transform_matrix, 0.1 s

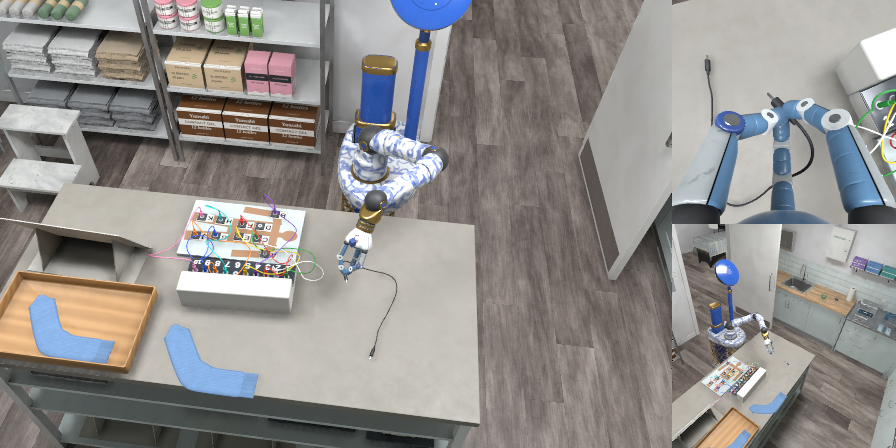R 687 -33 176, 61 -29 -74, -67 -69 -28, 0, tips 0 -4 142, 10 1 145, -10 2 145. Base. Camera 1854 46 1796, -64 -6 -76, -12 99 1
matrix: 0.434 -0.666 0.607 0.687 -0.662 -0.693 -0.286 -0.033 0.611 -0.277 -0.741 0.176; gripper: 0.000; thumb: 0.000 -0.004 0.142; index: 0.010 0.001 0.145; middle: -0.010 0.002 0.145
base: 0.000 0.000 0.000

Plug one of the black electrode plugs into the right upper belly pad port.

matrix: 0.577 -0.589 0.567 0.655 -0.472 -0.806 -0.357 -0.067 0.667 -0.061 -0.743 0.186; gripper: 0.011; thumb: 0.000 0.007 0.135; index: -0.015 -0.009 0.127; middle: 0.014 -0.008 0.128
